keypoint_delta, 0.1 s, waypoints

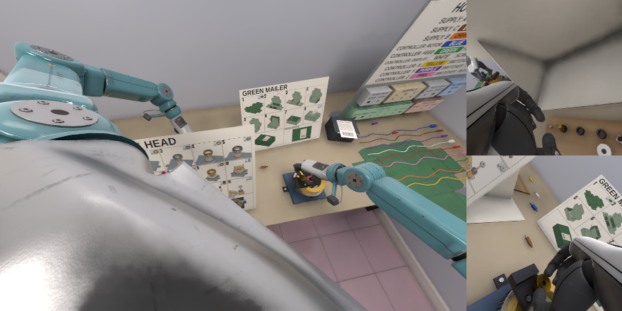R 274 573 246, 1 100 0, -56 1 83, 11, tips 17 29 107, 17 67 108, 6 43 74. L -201 568 415, 0 100 0, -75 0 66, 11, tips 17 -28 107, 18 -66 107, 6 -44 74. Base. Head 39 58. Camera 674, 0 85 53, 100 0 0

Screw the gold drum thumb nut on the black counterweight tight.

R501500500501499510494499492t500501500i500502500m500500500 L500500500496500502503500496t500500500i500500500m500500499 B500500500
